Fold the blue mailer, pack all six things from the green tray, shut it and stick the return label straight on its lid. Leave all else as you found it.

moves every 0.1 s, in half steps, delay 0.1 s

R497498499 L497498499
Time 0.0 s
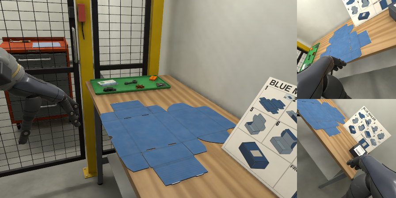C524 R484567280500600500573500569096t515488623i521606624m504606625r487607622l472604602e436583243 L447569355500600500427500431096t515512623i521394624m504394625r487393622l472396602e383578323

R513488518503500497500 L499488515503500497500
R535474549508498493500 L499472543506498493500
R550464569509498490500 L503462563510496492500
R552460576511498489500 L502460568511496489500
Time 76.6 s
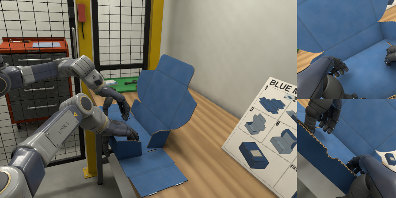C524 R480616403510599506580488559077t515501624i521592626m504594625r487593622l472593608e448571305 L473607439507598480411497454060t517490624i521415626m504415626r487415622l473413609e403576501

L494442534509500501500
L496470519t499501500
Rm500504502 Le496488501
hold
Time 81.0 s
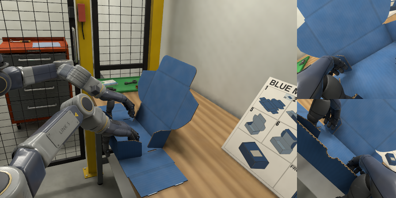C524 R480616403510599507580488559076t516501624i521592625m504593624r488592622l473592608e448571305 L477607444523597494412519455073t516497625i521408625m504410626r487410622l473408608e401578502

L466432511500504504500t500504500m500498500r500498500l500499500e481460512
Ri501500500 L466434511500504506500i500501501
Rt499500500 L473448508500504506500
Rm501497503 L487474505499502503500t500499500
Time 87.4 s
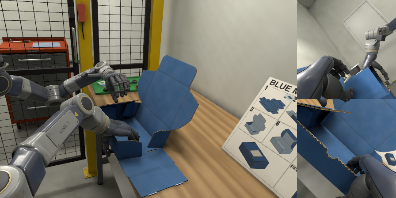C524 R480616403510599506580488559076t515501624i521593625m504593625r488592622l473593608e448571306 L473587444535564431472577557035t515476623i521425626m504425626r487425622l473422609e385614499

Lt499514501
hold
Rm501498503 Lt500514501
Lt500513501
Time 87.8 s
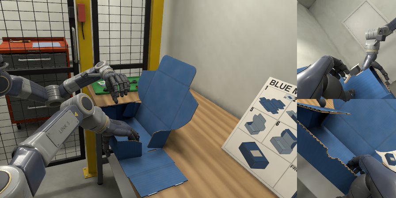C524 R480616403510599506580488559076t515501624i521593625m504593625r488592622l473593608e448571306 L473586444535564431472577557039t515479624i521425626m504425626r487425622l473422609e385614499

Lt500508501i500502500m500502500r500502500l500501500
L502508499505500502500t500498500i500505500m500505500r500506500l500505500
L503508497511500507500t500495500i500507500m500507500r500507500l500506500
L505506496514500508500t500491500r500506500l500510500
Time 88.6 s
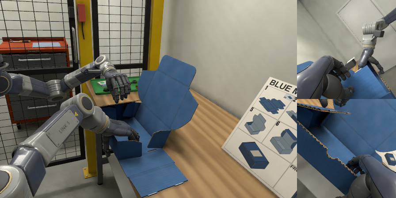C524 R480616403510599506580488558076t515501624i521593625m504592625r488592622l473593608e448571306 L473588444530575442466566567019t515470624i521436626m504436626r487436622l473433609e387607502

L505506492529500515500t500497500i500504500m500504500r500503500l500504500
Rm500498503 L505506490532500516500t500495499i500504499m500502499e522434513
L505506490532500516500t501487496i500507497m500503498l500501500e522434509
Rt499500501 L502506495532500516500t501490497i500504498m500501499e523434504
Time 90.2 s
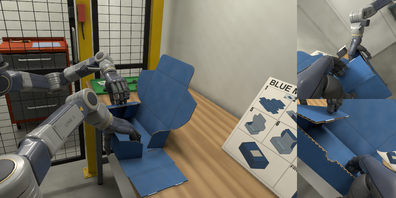C524 R481615404505600503582494557081t515498624i521597626m504591625r487596622l473596607e449569308 L470595449523587457460548578061t515490625i521408624m504419624r487416622l473415610e386599506

R490446491t500499500i500499500m501514501r500501500l500501500 L502506495i500507501m500491501
R496410495495500508500t500503500i500499500m500502499e498452511 L499504496500500500500
R495398498490500514500t500502500i500499500m500502498r500499500e500438528
R496398501487500518500t500502500i500499500m500497499 Lm500501500
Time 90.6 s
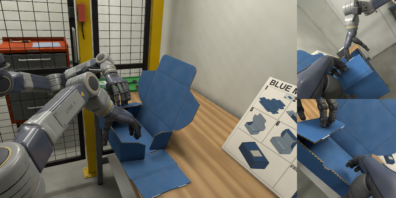C524 R480602403499600500582501557091t515495624i521598625m504604627r487599622l472598605e448563309 L471596449522587457460549578065t515492625i521414625m504409625r487415622l473412609e386600506

R501402502487500518500t500502500i500498500r500498500l500499501e511466551 Lm500504500
R514434503493508511500m500496500e513488544 Li500502500m500505500
R534478504503520501500t500503500i500498500m500496500r500498500l500498501 Lm500506500
R546502504506528493500m500496500 Li500502500m500506500
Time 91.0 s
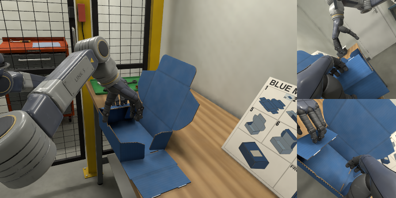C524 R481585403489599494584512553086t515497624i521596625m504601626r488597622l472596606e450555318 L471596449523587457461549578064t515492625i521414625m504411625r487415622l473412610e386600506

R549508505507532491500t500502500i500498500m500496500r500498500l500499500 Lm500506500
R550508507507532491500m500496500 Lm500506500
R548508508507530491500t500502500m500501500r500498500
R548508508507530491500t500510501i500495501m500499500 Li500499500m500505500
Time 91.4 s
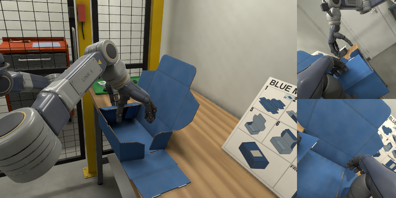C524 R493586405494600501594505533081t515499624i521594625m504596626r488595622l473592608e451555322 L471595449523587457461549578062t515492625i521416625m504413625r487415622l473412610e386600506

R547508506508530493500t500502500i500498500m500496500r500498500l499502499e504496522 Lm500505500
R547508506508530493500t500505500i500498500m500498499
R547506506507530491500t500496499i500502499
R532504505504522494500i500501500m500498500
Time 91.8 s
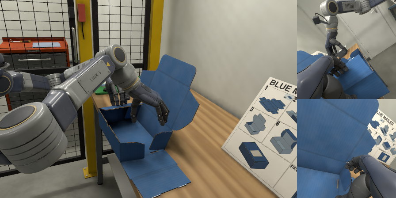C524 R504588407500600507599499510073t515505625i521591626m504594625r488593622l473591609e452554326 L471595449523587457461549578062t515492625i521415625m504415625r487415622l473412610e386600506

R511500502
Rt500499500
hold
hold
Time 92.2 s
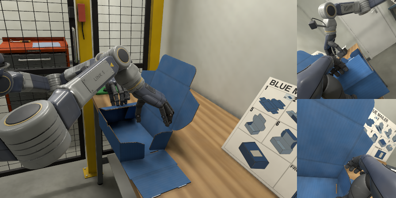C524 R507588408503600508600497504076t515502624i521592626m504592625r488593622l473591609e452555329 L471595449523587457461549578062t515492625i521415625m504415625r487415622l473412610e386600506

hold
hold
R497500497
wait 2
R497514493
R499530485502498499500
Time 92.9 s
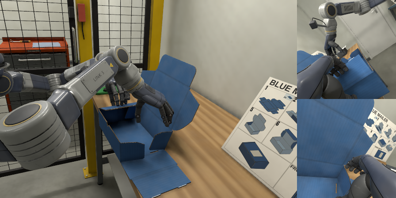C524 R507588408503600508600497504075t515502624i521592626m504592625r488593622l473591609e452555329 L471595449523587457461549578062t515492625i521415625m504415625r487415622l473412610e386600506

R499536485
R496534491
R491526493e499504492
R482520492e498500490 Lm500502500
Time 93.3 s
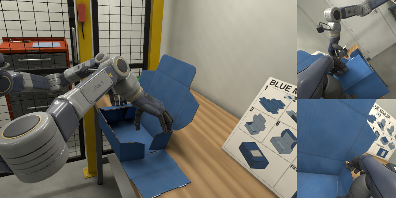C524 R507595405504599509600496505075t515502624i521592626m504593625r488593622l473591609e453559325 L471595449523587457461549578061t515492625i521415625m504416625r487415622l473412610e386600506

R478520491
R479524491m499500501 Lm500501500
R480526493 L502502499
R483524494m500504502 Lm500500501
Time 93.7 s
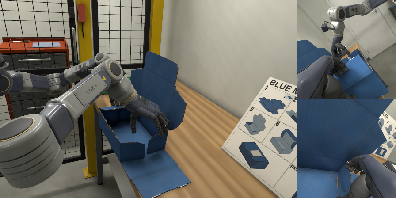C524 R503597403505599509600494504074t515502624i521592626m504589624r488593622l473591609e452558322 L470596449523587457461549578061t515492625i521415625m504416625r487415622l473412610e386600506

R487522494m500504503
R494520496m500502503
Rm500501503 Lm500499500
Rm500500503
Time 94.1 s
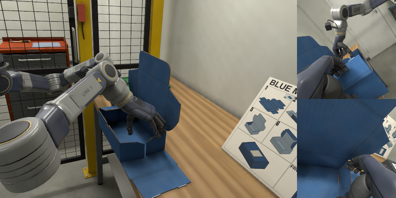C524 R500597403507599509600493504076t515502624i521592626m504593624r488593622l473591609e452559320 L470596449523587457461549578061t515492625i521415625m504416626r487415622l473412610e386600506

Rm500500504
L501504497503500501500t500497500i500504500m500503500r500504499l500502500
Rm499500503 L505516490514500508500i500505500
L509530484522498513500t500496500i500505500m500505500r500505500l500502499
L507540485521498511500t500496500i500504500m500505500r500504500l500503499
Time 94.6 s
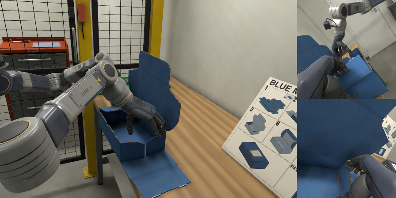C524 R501597403507599509600492504075t515502624i521592626m504592625r488593622l473591609e452558320 L471597448521589460460545580058t515490625i521418625m504416625r487418621l473414610e387598506

L503540490516500509500t500496500i500505500m500505500r500505500l500504500
L502530495519500512500t500496500i500505500m500499500r500505500l500505500
L503522497526500513500t500493500i500499500m500499500r500505500l500506500
L503516497529500515500t500498500i500502500m500501500l500507500
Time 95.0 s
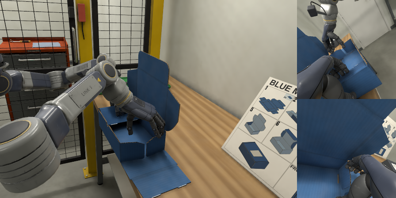C524 R501597403507599509600492504075t515502624i521592626m504592625r488593622l473591609e452558320 L471604447513596474456529585049t515485625i521422625m504421625r487423621l473418609e390595506

L502514499527500515500t500495499i500504500m500503500r500501500e525450497
Rm500502502 L502508499518500508500t500495499i500507500m500505500l500504500
L500504500508500503500m500504500l500503500
Lt500496499i500506499m500504499r500501500l500503500
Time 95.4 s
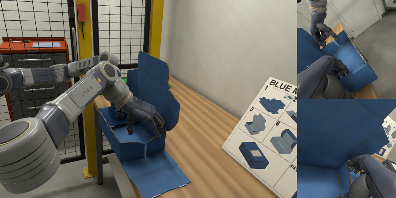C524 R501597403507599509600492504075t515502624i521592626m504592625r488593622l473591609e452559320 L471607447505600492454510588041t515480624i521424625m504422625r487425621l473425609e395586505

Rm501502502 Lt500496499i500506499m500504499l500504500
Lm500504500
Lt500498500m500503500
hold
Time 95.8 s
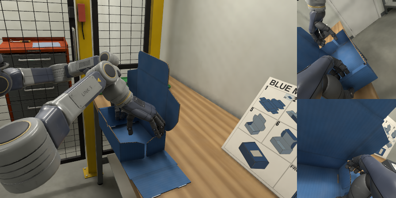C524 R501597403507599509600492504075t515502624i521592626m504592625r488593622l473591609e452559320 L471607447504600492454509589034t515475623i521427625m504426625r487426621l473429609e395585505

Rm500502502 Lt500497500i500505500m500503500l500501500
L501500502498500501500l500502500
L500504504495500504500
L498506507491500505500t500495499i500506499m500504499r500501500l500502500
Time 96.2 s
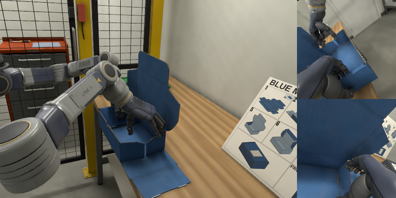C524 R501597403507599509600493504075t515502624i521592626m504592625r488593622l473591609e452559320 L471607447504600492454509588032t515475623i521428626m504427625r487426621l473431609e395586505

L499506509492500507500t501494499i500507499m500504499l500502500
L497508510492502507500t501494499i500508499m500505499
L497508508490502508500t500495499i500508498m500505499r500501500l500502500
Rm499503502 L498506507492502507500t500494499i500508498m500505499
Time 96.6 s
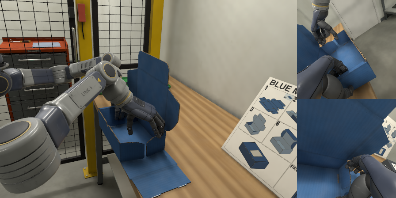C524 R501597403507599509600493504075t515502624i521592626m504592625r488593622l473591609e452559320 L471609449499599486454512588024t516470623i521431625m504430625r487427621l473433609e395588505

L500504504t500494499i499509498m500505499r500501500l500502500
Lt500494499i499510498m500506499r500502500l500501500
Lt500493498i499511497m500506498
Lt500491497i500512497m500507498r500502500l500501500
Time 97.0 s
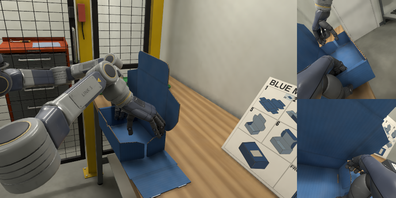C524 R501597403507599509600493504076t515502624i521592626m504593625r488593622l473591609e452559320 L470609449496598482455514588020t515467623i521433625m504432625r487429621l473434609e395589504

Lt501490497r500502500
Lt501489497i500512497m501507498r500502500
L500506504t501488496i500513496r500502500
L500506504503498501500t501487496m501508498r500502500
Lt501486496i499514496r500502500l500502500
Rm500502501 L499508503503500503500t501485495i499514496r500503499
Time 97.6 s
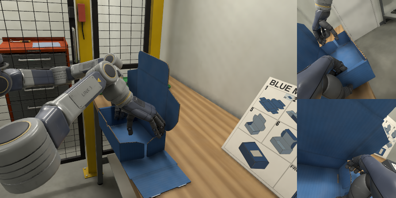C524 R501597403507599509600493504076t515502624i521592626m504593625r488593622l473591609e452559320 L471609449496598483454514588019t516467623i521433625m504433625r487432621l473434609e395589504

Lt501484494m500508497
Lt501483493i500515495
Rm501501502
Lt501481493i499516495m500509497l500502500
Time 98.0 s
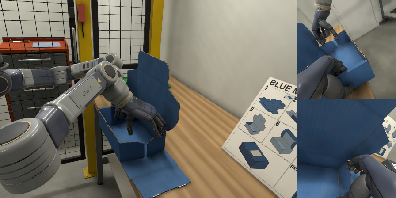C524 R501597403507599509600493504076t515502624i521592626m504593624r488593622l473591609e452559320 L470609449496599483455513588018t516466622i521434625m504433625r487433621l473435609e396588504

Lt501480492
Rm500501503
Lt502478491i500517494l500503499
hold
Lt502476490i500518494m501510497r500502500
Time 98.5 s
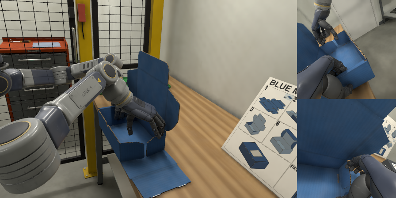C524 R501597403507599509600493504075t515502624i521592626m504592625r488593622l473591609e452559320 L470609449496599483455513588017t515466622i521434625m504433624r487433621l473436609e396588504

L500510504
hold
L499510503503498503500t502475490i499519494r501503499l500502500
Rm499501502
L499512503503500503500
hold
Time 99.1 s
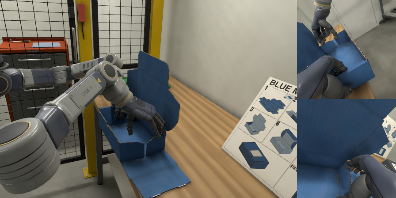C524 R501597403507599509600493504075t515502624i521592626m504592625r488593622l473591609e452559320 L471609449495599484454512588017t515466623i522434625m505434625r488433621l473436609e396588504

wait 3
L499514503503500503500
hold
L499516503505500502500
Lr500502500l501503499
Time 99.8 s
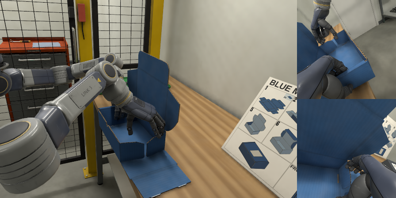C524 R501597403507599509600493504075t515502624i521592626m504592625r488593622l473591608e452559320 L471609449495599485454511588017t516466623i522434625m505434625r488433621l473436609e396588504

hold
hold
L498514505498498501500l500501500
L498512505496498500500
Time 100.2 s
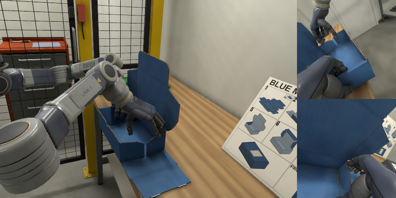C524 R501597403507599509600493504076t515502624i521592626m504593625r488593622l473591608e452559320 L471609449495599485455511588017t516467623i522435625m505434624r488433621l474436609e396587504

L498508505493500498500
L498506507492500497500
Rm500501503 L498504505492500497500
L498502505492500497500t501476490m500511496r500504499
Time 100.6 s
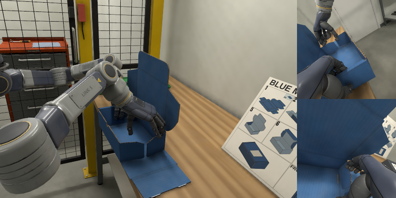C524 R501597403507599509600493504075t515502624i521592626m504592625r488593622l473591608e452559320 L470609449498598479455517588017t516466622i522434625m505433625r488433621l473435609e395590505

L498500505490500497500
L498498505492498495500e489510504
L500498504494498496500
Rm500502502
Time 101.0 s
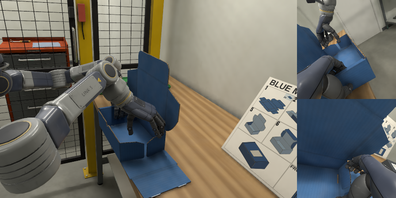C524 R501597403507599509600492504075t515502624i521592626m504592626r488593622l473591608e452559320 L470609449500597474456523586016t516465622i522434625m504434625r488433621l473435609e393593505

hold
Lt502476490i498521493m500512496l501503499
hold
Rm500502501
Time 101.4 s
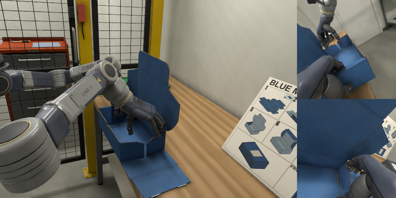C524 R501597403507599509600492504075t515502624i521592626m504592626r488593622l473591608e452559320 L470609450500596473456524586014t515464622i520436625m504435625r488434621l473435609e392593505

hold
L501498502
hold
hold
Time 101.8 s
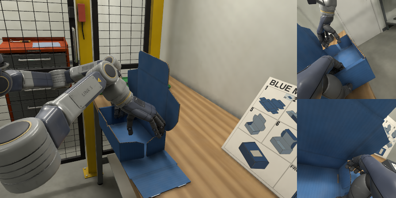C524 R501597403507599509600493504075t515502624i521592626m504592625r488593622l473591608e452559320 L470609450500596473456524586013t515465622i520437625m504436625r488435621l473436609e392593505

hold
hold
hold
hold
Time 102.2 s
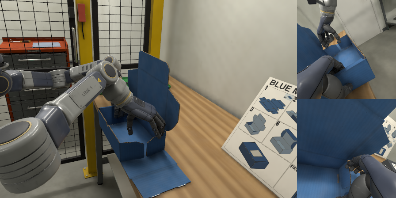C524 R501597403507599509600493504075t515502624i521592626m504592625r488593622l473591608e452559320 L470609450500596473456524586012t515464622i520437625m504437625r488435621l473436609e392593505

L501500502497500499500l500501500
hold
L498500501497498497500
Rm499502503 L498500501497498497500
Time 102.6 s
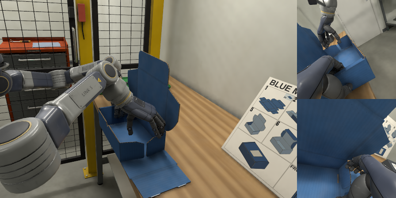C524 R501597403507599509600493504075t515502624i521592626m504592625r488593622l473591608e452559320 L470609450501596472456525586012t515464622i520437625m504437625r488435621l473436609e392594505

L500500500497500499500
L500500500497500499500
hold
hold
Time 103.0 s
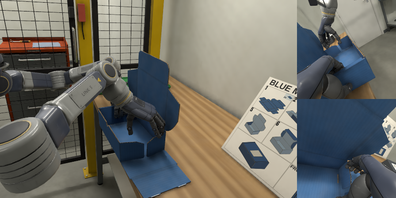C524 R501597403507599509600493504075t515502624i521592626m503593625r488593622l473591608e452559320 L470609450502595470456528585011t515464622i520437625m504437625r488435621l473435609e391595505

Rm500501502
hold
hold
Rm501501502 Lt502477490i501519492m501510495l500502500
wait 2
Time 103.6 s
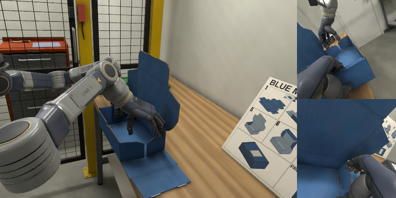C524 R501597403507599509600492504075t515502624i521592626m504592625r488593622l473591608e452559320 L470609450502595470456528585011t515464622i520438625m504437625r488436621l473436609e391595505

L500500500l499503500
Lr500502500
hold
Li498517493r500502500l500504499
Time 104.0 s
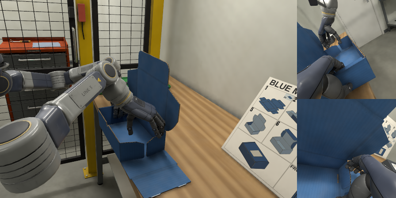C524 R501597403507599509600493504075t515502624i521592626m504592625r488593622l473591608e452559320 L470609450502596470456527585010t515463622i522439625m504438624r488437621l473437609e391595505

hold
Rm500502501
Lr500503499l501503499
hold
L500500500497500499500
